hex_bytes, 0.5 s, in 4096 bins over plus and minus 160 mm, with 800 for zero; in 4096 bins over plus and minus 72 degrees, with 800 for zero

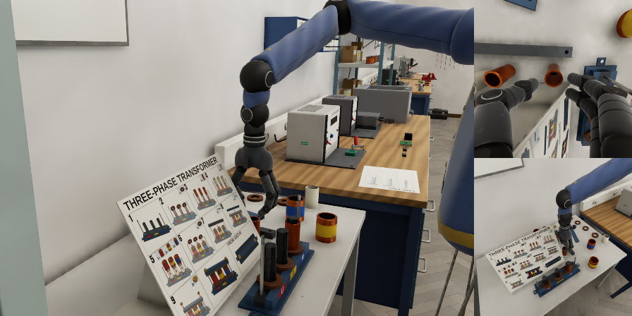R 50 440 1122, 0 100 0, 87 0 -49, 48, tips 0 -36 176, 15 35 178, -15 35 178. Base. Camera 551, 0 26 97, 100 -1 0

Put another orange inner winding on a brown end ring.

7FC801AA2800800800AF3800800800800800800800800800800800800
